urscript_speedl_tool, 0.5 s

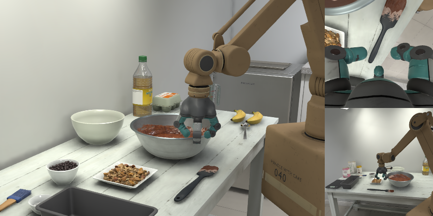R 106 374 1143, 0 100 0, 82 0 -57, 49, tips 0 -34 110, 30 18 111, -30 18 111. Camera 509, 0 25 97, 100 -2 0

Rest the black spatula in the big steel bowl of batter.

speedl(in_tool([-0.084, 0.046, 0.154, 0.00, 0.00, -0.34]), a=5)
rq_move(167)
set_thumb([0.000, 0.000, -0.003])
set_index([0.002, 0.000, -0.001])
set_middle([-0.002, 0.000, -0.001])
